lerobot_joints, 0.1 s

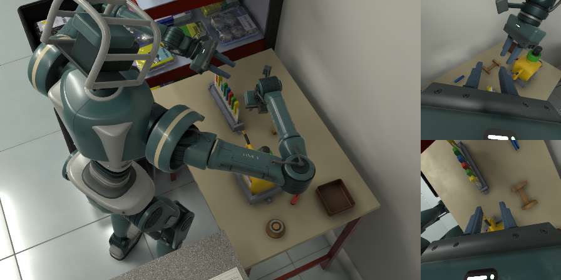R joints 77 74 -84 122 -97 67 7, 417 -263 235, 23 23 -94, 66 -75 -2, 36. L joints 78 26 -90 110 -126 26 15, 439 -130 315, 27 -87 -42, -96 -21 -19, 36. Torso joints 457. Base. Camera -467 -661 1596, 43 29 -86, 57 -82 1
{"right_j1.pos": 77.0, "right_j2.pos": 73.7, "right_j3.pos": -83.6, "right_j4.pos": 121.8, "right_j5.pos": -97.3, "right_j6.pos": 67.5, "right_j7.pos": 7.2, "right_grip.pos": 32, "left_j1.pos": 78.1, "left_j2.pos": 25.9, "left_j3.pos": -90.0, "left_j4.pos": 109.8, "left_j5.pos": -126.1, "left_j6.pos": 25.7, "left_j7.pos": 15.1, "left_grip.pos": 32, "t1.pos": 457.3, "forward.pos": 0.0, "left.pos": 0.0, "turn_left.pos": 0.0}

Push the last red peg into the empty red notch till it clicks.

{"right_j1.pos": 75.4, "right_j2.pos": 82.2, "right_j3.pos": -83.7, "right_j4.pos": 123.4, "right_j5.pos": -97.1, "right_j6.pos": 66.8, "right_j7.pos": 8.1, "right_grip.pos": 32, "left_j1.pos": 76.6, "left_j2.pos": 21.6, "left_j3.pos": -88.2, "left_j4.pos": 102.9, "left_j5.pos": -131.0, "left_j6.pos": 24.1, "left_j7.pos": 13.6, "left_grip.pos": 32, "t1.pos": 457.3, "forward.pos": -0.2, "left.pos": 0.1, "turn_left.pos": 0.0}
